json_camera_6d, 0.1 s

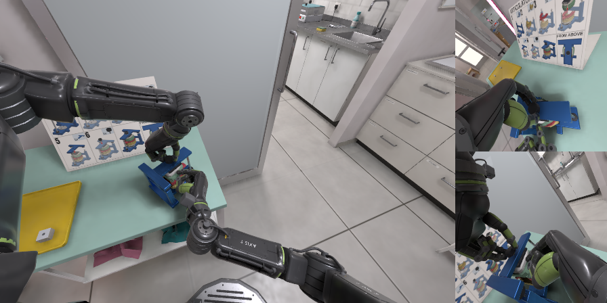R -157 73 569, -80 -28 54, 58 -59 56, 0, tips 21 44 81, 17 49 124, 6 44 74, -10 40 66, -22 39 60. L -188 19 559, 2 69 72, 99 10 -11, 22, tips 15 -29 125, 24 -65 126, 6 -66 126, -10 -40 66, -21 -39 59. Base. Camera 567, 0 -69 -72
{"right": {"position": [-0.157, 0.073, 0.569], "rotation": [-0.161, -0.757, -0.633, 0.581, -0.591, 0.560], "gripper": 0.000, "thumb": [0.021, 0.044, 0.081], "index": [0.017, 0.049, 0.124], "middle": [0.006, 0.044, 0.074], "ring": [-0.010, 0.040, 0.066], "little": [-0.022, 0.039, 0.060]}, "left": {"position": [-0.188, 0.019, 0.559], "rotation": [0.146, -0.714, 0.684, 0.989, 0.095, -0.112], "gripper": 0.022, "thumb": [0.015, -0.029, 0.125], "index": [0.024, -0.065, 0.126], "middle": [0.006, -0.066, 0.126], "ring": [-0.010, -0.040, 0.066], "little": [-0.021, -0.039, 0.059]}, "base": [0.000, 0.000, 0.000]}

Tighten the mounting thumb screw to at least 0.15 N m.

{"right": {"position": [-0.158, 0.074, 0.572], "rotation": [-0.166, -0.760, -0.628, 0.582, -0.590, 0.560], "gripper": 0.000, "thumb": [0.021, 0.044, 0.081], "index": [0.016, 0.050, 0.124], "middle": [0.007, 0.044, 0.074], "ring": [-0.010, 0.040, 0.067], "little": [-0.022, 0.039, 0.060]}, "left": {"position": [-0.188, 0.020, 0.560], "rotation": [0.215, -0.705, 0.676, 0.976, 0.144, -0.160], "gripper": 0.006, "thumb": [0.016, -0.045, 0.119], "index": [0.022, -0.054, 0.122], "middle": [0.006, -0.057, 0.122], "ring": [-0.010, -0.040, 0.063], "little": [-0.021, -0.039, 0.057]}, "base": [0.000, 0.000, 0.000]}
